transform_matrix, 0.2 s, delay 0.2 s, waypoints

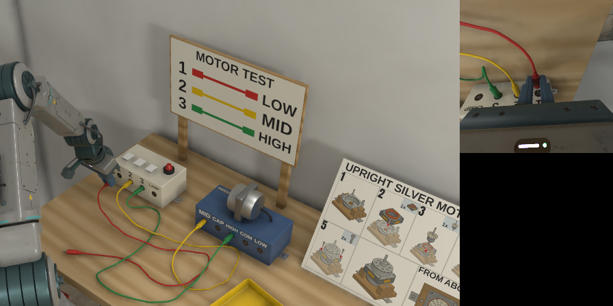R 561 286 829, 35 -1 -94, 2 100 -1, 12. Base. Camera -341 -670 1901, 68 42 -60, 56 -83 5
matrix: -0.936 0.023 0.350 0.561 0.019 1.000 -0.014 0.286 -0.350 -0.007 -0.937 0.829; gripper: 0.012
base: 0.000 0.000 0.000

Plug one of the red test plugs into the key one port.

matrix: -0.936 0.023 0.350 0.571 0.020 1.000 -0.015 0.286 -0.350 -0.007 -0.937 0.828; gripper: 0.000
